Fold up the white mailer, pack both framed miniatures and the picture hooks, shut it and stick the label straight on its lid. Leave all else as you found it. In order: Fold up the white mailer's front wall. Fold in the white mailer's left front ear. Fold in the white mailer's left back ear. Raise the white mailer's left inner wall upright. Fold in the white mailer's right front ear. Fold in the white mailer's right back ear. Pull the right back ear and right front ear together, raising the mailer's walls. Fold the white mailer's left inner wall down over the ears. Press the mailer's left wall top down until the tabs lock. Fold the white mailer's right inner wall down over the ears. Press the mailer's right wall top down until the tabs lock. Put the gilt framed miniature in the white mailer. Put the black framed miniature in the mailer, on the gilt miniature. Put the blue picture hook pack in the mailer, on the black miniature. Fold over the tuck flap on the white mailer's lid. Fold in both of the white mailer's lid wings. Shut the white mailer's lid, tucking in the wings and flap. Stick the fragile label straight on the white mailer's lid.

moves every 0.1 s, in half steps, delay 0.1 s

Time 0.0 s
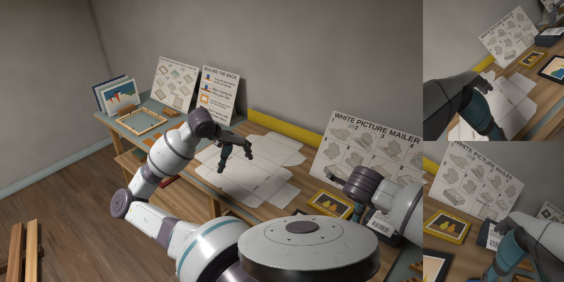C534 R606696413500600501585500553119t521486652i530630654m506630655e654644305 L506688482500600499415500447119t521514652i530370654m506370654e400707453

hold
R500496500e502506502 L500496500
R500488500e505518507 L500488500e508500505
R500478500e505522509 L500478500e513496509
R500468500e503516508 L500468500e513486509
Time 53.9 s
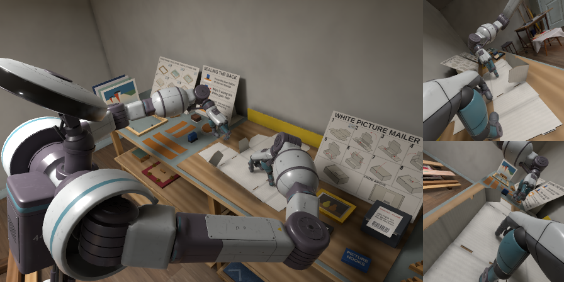C534 R534725504500600501439499579070t522496653i521619655m508554593e543669374 L489717564514598485435521573021t524470633i525413635m508445593e366661549

Rt497526501 L441560505e447518495
L473554505e479516494
L497552503e501516493
L506550503499502501500e508518494
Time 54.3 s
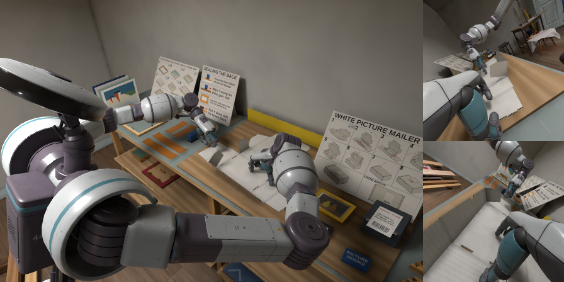C534 R534725504500600501439499579070t522496653i521618655m508554593e543669374 L477727565514598485436521574021t524470633i525413635m508445593e359665547

L511532500
L513518495
L514516491
Ri501496501 L516514488
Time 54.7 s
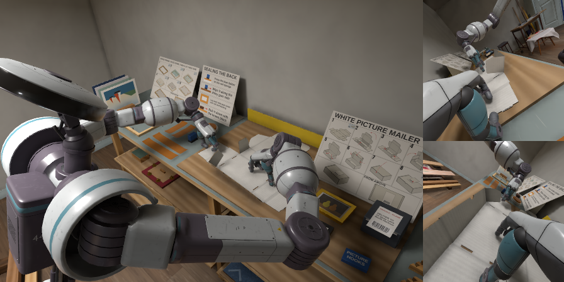C534 R534725504500600501439499579070t521496653i521618655m508554593e543669374 L478730564514598485436520574022t524471633i525413635m508445593e360666547

L516510488
L517504491
L517494491t500496500
Rt497528501 L518484489t500495499
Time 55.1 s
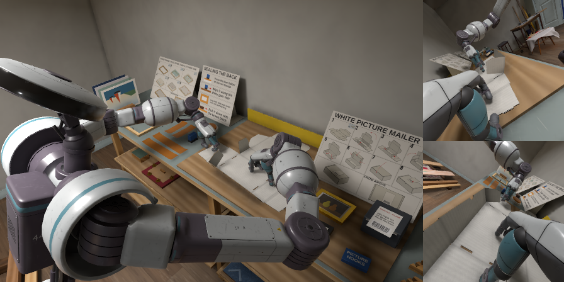C534 R534725504500600502439499579070t521495653i521618655m508554593e543669373 L478729564513598485436520574024t524474635i525413635m508445593e360666547

L521472484t500493497
L527462476t500491496
L537460466t501489495e506484505
Rt497529501 L545468454t501488495e513486504
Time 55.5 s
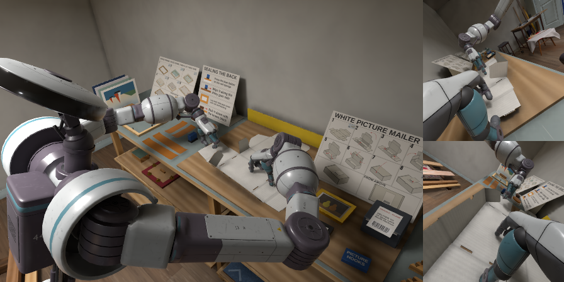C534 R534725504500600502439499579070t521495653i521617655m508554593e543669373 L480722562514598485436520574028t524477636i525413635m508445593e359662548

Ri501498500 L553484445t501487495e518496501
L556502443t501487496
Rt498529501 L549518450
Rt498528501 L539522463t501499502
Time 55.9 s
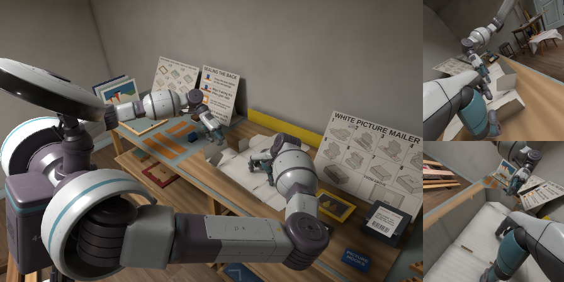C534 R534725504500600501439499580070t520497653i521620654m508554593e543669374 L488715551513598485437520575012t524462627i525413635m508445593e364662549

Ri501495501 L523518483t501504504
L511512497t500506505
Ri500494501 Lt500507505
Rt497527501 Lt500506504
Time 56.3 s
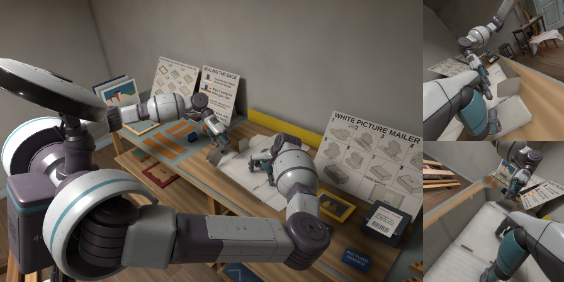C534 R535725504500600501439499580070t521497653i522620654m508554593e543669374 L492717547513598484437521575015t525465631i525413635m508445593e365663548

Ri500494501 Lt500505503
Rt497526501 Lt500504502
Ri501493501 L507508504
L509508505
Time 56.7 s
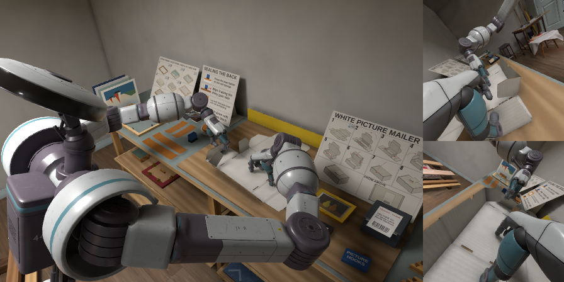C534 R534725504500600501439499579070t521496653i521619654m508554593e543669374 L492717547514598484437521574022t524471635i525413635m508445593e365663548

hold
Rt497526502 Lt500500499
Lt499499499
Ri500493502 Lt499499499
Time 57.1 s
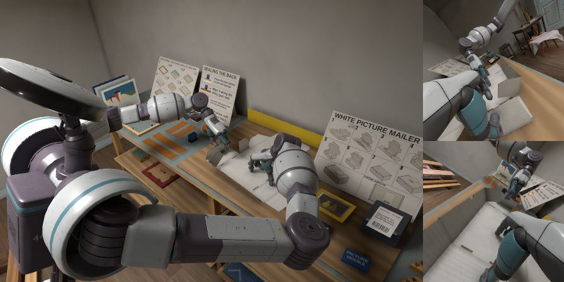C534 R534725504500600501439499579070t521496653i521618654m508554593e543669374 L492717547514598484437521574023t525472634i525413635m508445593e365663548

Lt499499499
Lt500498499
Lt500498499
Ri501494501
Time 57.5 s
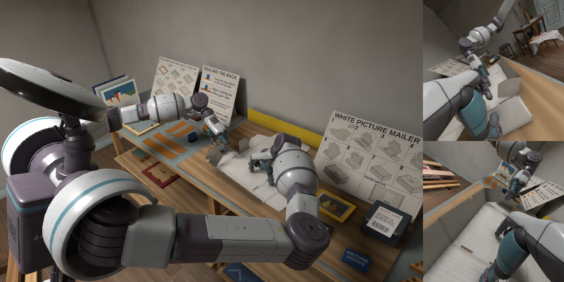C534 R534725504500600501439499579070t521496653i521618655m508554593e543669374 L492717547514598484437521574022t524471633i525413635m508445593e365663548

Lt500499500i500502500
Rt497527501 L505510507503500503500i501505500
L502512510507500507500t500501500i501505500
Ri501495500 L500512511509500508500t500501500i501505500
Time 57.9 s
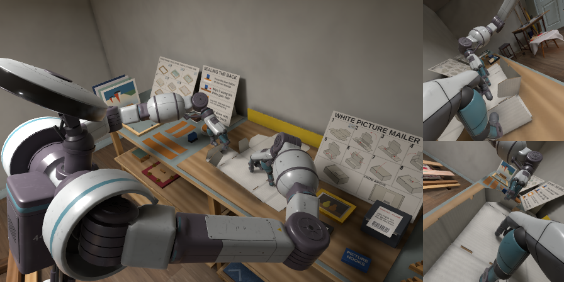C534 R534725504500600501439499579070t521495653i521618655m508554593e543669374 L492717547513598486436519575020t524471633i526417635m508445593e365662548

L500512511507502510500t501500500i500505500
L500512511507502510500t500499500i500505500
L503512511509502508500i501505500
L502512513509500508500i501505500
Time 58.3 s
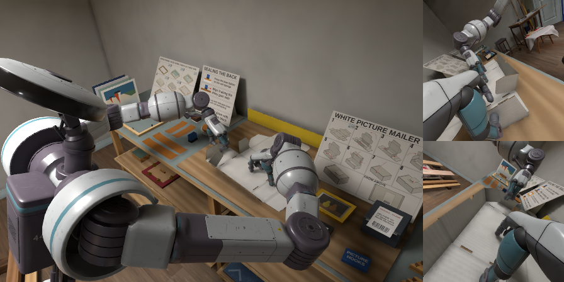C534 R534725504500600501439499579070t521496653i521618654m508554593e543669374 L490718549507599492436510576017t524471633i526423635m508445593e367660549

L500510511509500508500i501505500e504484504
Rt497527501 L500510511509502508500i500505500e506482505
L500510511509502508500t500501500i500505500
L500514511507502510500i500505500
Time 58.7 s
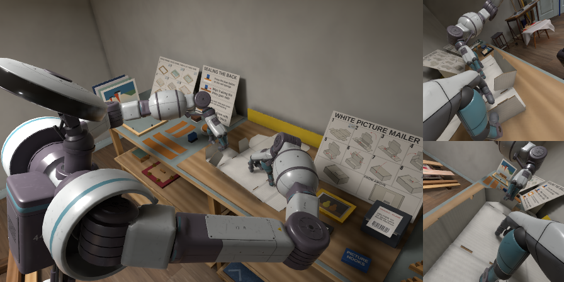C534 R534725504500600501439499579070t521496653i521618654m508554593e543669374 L489719550502600499437502577014t524471633i527429636m508445593e368657550

Ri501494502 L502510513509502508500i501505500
Rt497528501 L502512513509500508500t500497500i500501499
L502512510507500507500t500494499i500502498m500500497
L503510508t501491498i501505496m500501496
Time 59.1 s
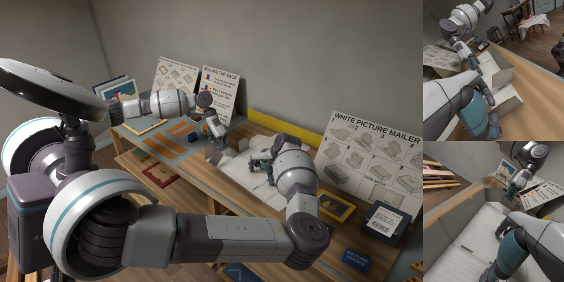C534 R534725504500600501439499579070t521496653i521618655m508554593e543669374 L488720552496600506437493577011t524470633i528433635m508445593e369656550

Lt501491497i502507496m500500496
L506508505500500503500i501505497m500500496
Lt500492498i501506498m500500496
Lt500493499i500506499m500500496
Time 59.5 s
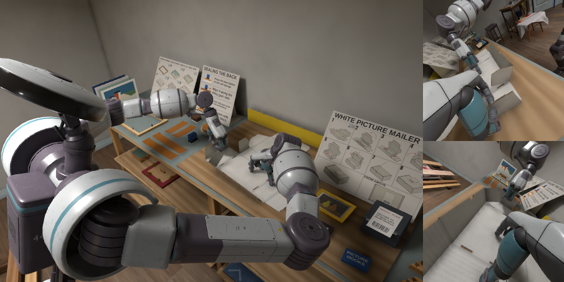C534 R534725504500600501439499579070t521496653i522618655m508554593e543669374 L488720553495600507438491578000t525461631i529440631m509445587e370655550

Ri500494500 L506506505t500491498i501507498m500500496
L507490501503500503500t501490498i502508497m500500496
L513468495507500507500t501489497m500500496
L521456486510500509500i502508495
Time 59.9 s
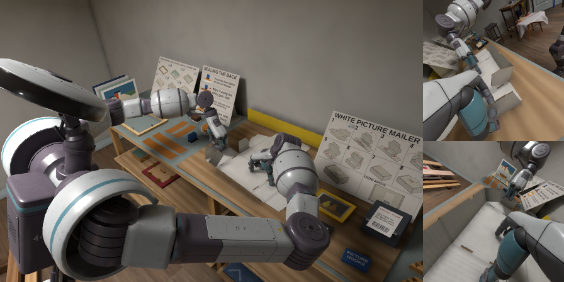C534 R534725504500600501439499579070t521496653i521618654m508554593e543669374 L488718552494599508438489577000t524459633i529440634m509445582e371653551

L527460479513500512500m500499498
L531466475515500514500m500499498e538464503
L536470470515500514500e545464501
L538476464515500514500e552470496
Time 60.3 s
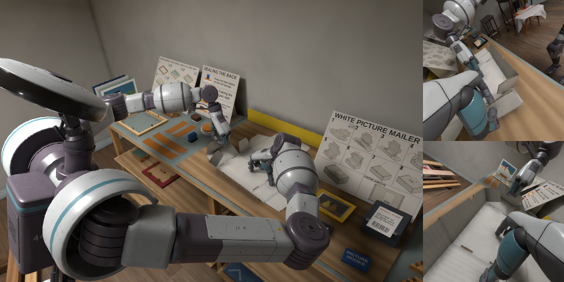C534 R534725504500600501439499579070t521496653i521618654m508554593e543669374 L492709547486597518439477576000t524459633i529440634m509444579e378647551

Ri501493502 L541484461516500515500e558476493
L542490460516500515500e560478490
L541498461515500514500e562482489
L541502464513500512500e560484488
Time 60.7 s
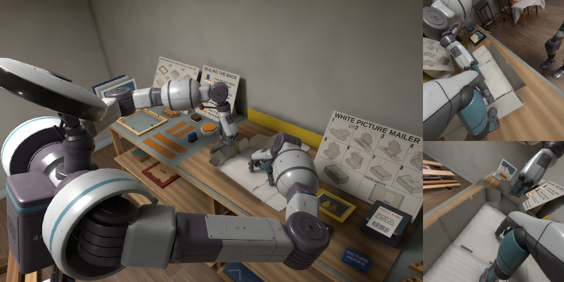C534 R534725504500600501439499579070t521496653i521618655m508554593e543669374 L498704539476593530442462572000t524459633i529440634m509444578e390642549

Rt498528501 L536508470512500511500
L513508498500502503500
L484508532485502489500
L466512555477500481500
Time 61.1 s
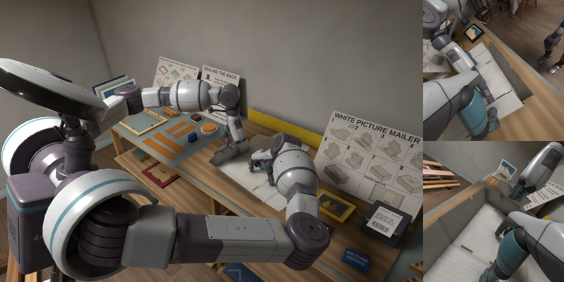C534 R534725504500600501439499579069t521497653i521618655m508554593e543669374 L502703534473590534444456570000t525459633i529440634m509444578e392642549

L460518561472500480500
Ri501493500 L463524558471502481500e421530509
L466526555472502480500e427528506
L478522542481500485500
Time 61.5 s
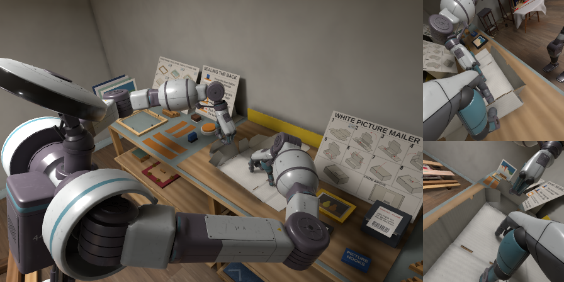C534 R534725504500600501439499579069t521496653i521618654m508554593e543669374 L494705544487598517439478576000t524459633i529440634m509444578e376647551

Rt498528501
L503508508497500500500
L506508505
Rt499520501i500492501 Lt501492497
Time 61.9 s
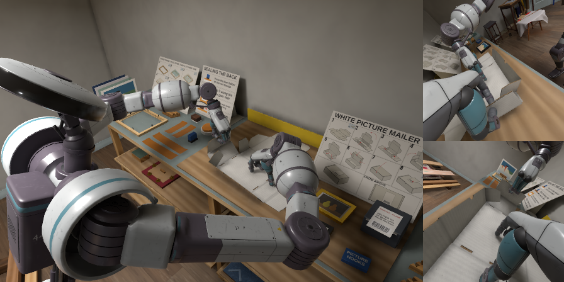C534 R534725504500600501439499579070t521496653i522618654m508554593e543669374 L492707547492599511438486577000t524459633i529440634m509444578e373649551

Rt500510501i500491501 Lt501497499i501503498
Rt500510500i500489500 Lt500501500i500499500
Rt500514500i500487499
Rt499517501i500485494 Lt500501500
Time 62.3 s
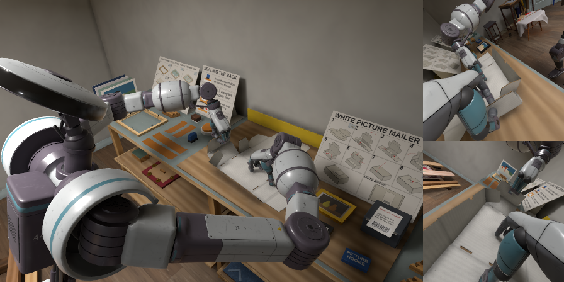C534 R534725505500600502439498579071t522493652i521615654m508554593e543669374 L491707548492599511438486577000t524460633i529439634m509444578e373649551

Rt499517501i502483490 Lt500501500i500499501
Rt499517501i503487485 Lt500502500i499498501
Rt499516501i503491488 Lt500506500i499492501m500501503
Rt499516501i502491493 Lt500508500i498486501m500501507
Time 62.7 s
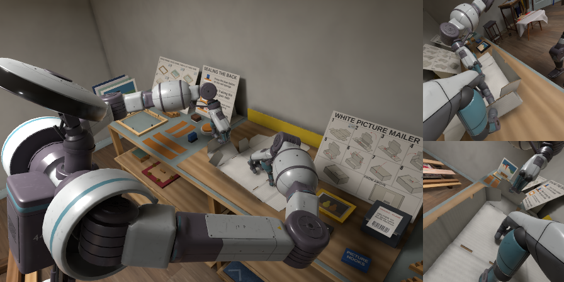C534 R535725504501600499439501579058t523496652i524594640m508554593e543668375 L491707548492599511438486577001t524462633i528437635m509444578e374649551

Ri501497498 Lt500509500i498483500m500502509
Ri501498499 Lt500509500i498485500m500501509
Rt499516500i500498499 Lt499509503i498487500m500500507
Rt500517501 Lt497510509i498489500
